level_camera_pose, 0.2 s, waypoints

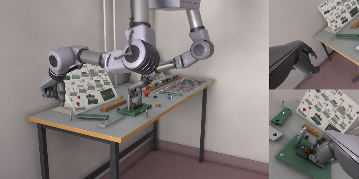R -3 444 1571, -5 100 -7, -86 -1 50, 7, tips 14 30 124, 22 59 125, 5 45 63, -12 42 56, -28 39 51. L -309 315 1124, 10 99 10, 71 0 -70, 15, tips 15 -25 124, 22 -67 126, 5 -44 74, -11 -40 66, -27 -38 59. Base. Camera 496, 0 23 97, 100 0 0
R499611643495600493414499550007t500500500i500500500m500500500r500500500l500500500 L423579531510599510571500430015t500500500i500500500m500500500r500500500l500500500 B500500500

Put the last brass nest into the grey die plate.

R499608643495600493414500550015t501494500i501508500m500500505r500499504l500499503 B500501500
